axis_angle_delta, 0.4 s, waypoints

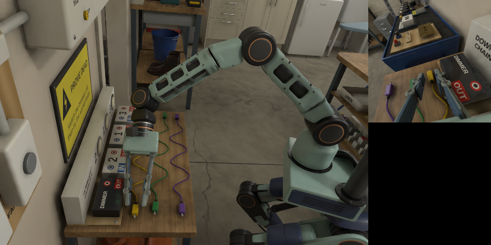R 513 385 35, -23 74 -63, 95 30 0, 30. Base. Camera 299 853 645, 18 -80 -57, -95 -29 10

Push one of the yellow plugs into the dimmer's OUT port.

position: -0.1 0.3 -1.4; rotation: 0.36 -0.74 -0.57 0.1
